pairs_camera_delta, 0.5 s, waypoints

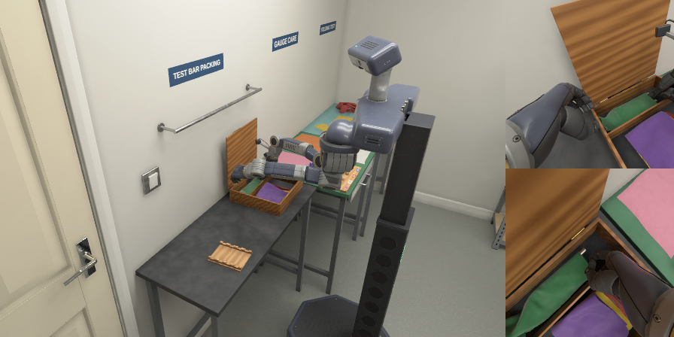R 53 56 1931, -37 92 -11, 8 15 99, 0, tips 33 78 95, 29 109 121, 5 40 64, -10 37 59, -22 38 54. L -42 54 1711, 7 57 82, 80 46 -39, 26, tips 15 -26 124, 21 -68 125, 4 -67 125, -13 -68 121, -28 -70 109. Base. Camera 1831, 1 -88 -48

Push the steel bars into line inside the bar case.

R: position x=+8 y=+4 z=+6 rotation rx=+6.8 ry=+5.9 rz=-5.7 thumb thumb_x=+0 thumb_y=+0 thumb_z=+1 index index_x=+0 index_y=+0 index_z=+0 middle middle_x=+0 middle_y=+0 middle_z=+0 little little_x=+0 little_y=+0 little_z=+1 | L: position x=+0 y=+0 z=+0 grip=+1 thumb thumb_x=+0 thumb_y=+1 thumb_z=+0 index index_x=+0 index_y=-1 index_z=+0 middle middle_x=+0 middle_y=+0 middle_z=-1 ring ring_x=+0 ring_y=+0 ring_z=+0 little little_x=+0 little_y=+0 little_z=+0 | base forward=+0 left=+0 turn_left=+0.0
